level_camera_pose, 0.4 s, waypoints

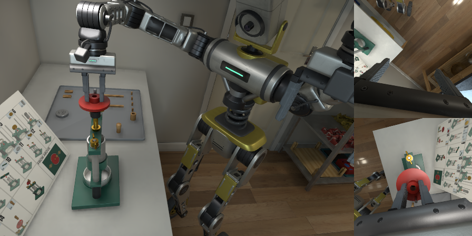R -169 374 578, 4 99 -17, -98 0 -21, 27. L 262 204 303, 0 100 0, 68 0 -73, 110. Base. Camera 739, 10 57 81, 99 -17 0
R458594394504599483402500479027 L565551326500600500568500427110 B500500500

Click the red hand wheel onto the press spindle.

R458597395504598483402500479000
